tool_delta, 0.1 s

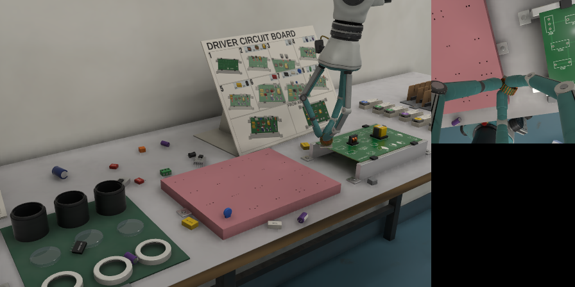R 230 353 900, -12 99 0, 98 11 -16, 7, tips 0 -9 198, 10 4 199, -10 4 199. Base. Camera 457, 0 38 92, 100 0 0

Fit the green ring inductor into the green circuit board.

R560542489503495462493t500502500i491498497m510498497 B500500500
